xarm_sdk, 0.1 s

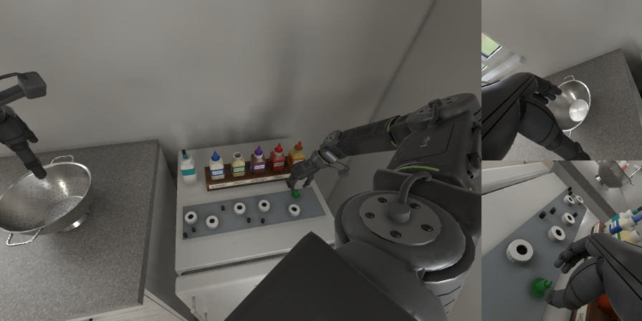R 313 -512 66, 0 0 -100, 52 85 0, 32, tips 13 17 104, 20 61 105, 5 62 105, -8 34 55, -18 33 50. L 510 32 448, 0 0 -100, -100 0 0, 81, tips 13 10 103, 18 -89 104, 3 -90 105, -11 -90 102, -24 -88 86. Base. Head -42 47. Camera 112 -55 691, 51 -45 -73, -67 -75 0
right.set_servo_cartesian([313.3, -512.4, 65.8, 179.8, -0.1, 148.6])
right.set_gripper_position(335)
right.move_thumb(12.7, 17.2, 104.4)
right.move_index(19.8, 61.4, 105.2)
right.move_middle(5.2, 61.8, 105.2)
right.move_ring(-8.1, 33.7, 55.4)
right.move_little(-18.2, 33.3, 49.6)
left.set_servo_cartesian([509.6, 31.5, 447.8, 179.9, 0.1, -89.9])
left.set_gripper_position(850)
left.move_thumb(12.7, 10.3, 103.3)
left.move_index(17.7, -89.0, 104.3)
left.move_middle(3.3, -89.5, 105.3)
left.move_ring(-10.5, -90.1, 102.1)
left.move_little(-23.7, -87.9, 85.7)
base.move(0.0, 0.0, 0.0)
head.move(-41.7, 46.9)

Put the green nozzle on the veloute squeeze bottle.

right.set_servo_cartesian([314.2, -512.1, 59.7, 179.9, -0.2, 148.5])
right.set_gripper_position(294)
right.move_thumb(12.7, 20.2, 104.4)
right.move_index(19.8, 59.4, 105.1)
right.move_middle(5.2, 58.8, 105.2)
right.move_ring(-8.1, 33.8, 55.0)
right.move_little(-18.1, 33.3, 49.6)
left.set_servo_cartesian([509.8, 31.4, 447.6, 179.8, 0.1, -89.9])
base.move(-0.2, 0.0, 0.0)
head.move(-41.6, 46.8)
